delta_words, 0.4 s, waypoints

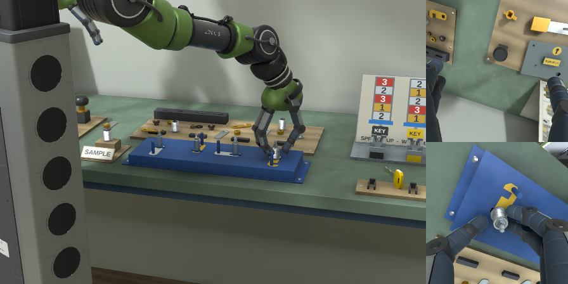R 132 507 1302, -7 100 -2, -94 -7 -32, 23, tips 0 -21 145, 12 19 146, -12 20 147. L -368 337 1613, 14 99 -2, -98 15 10, 126, tips 0 75 145, 12 -74 147, -12 -74 147. Base. Camera 552, -1 35 94, 100 1 0

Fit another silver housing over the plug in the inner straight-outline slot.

R right 3 up 32 away 5 open 5t500497500i500503500m500502500 L right 0 B500500500
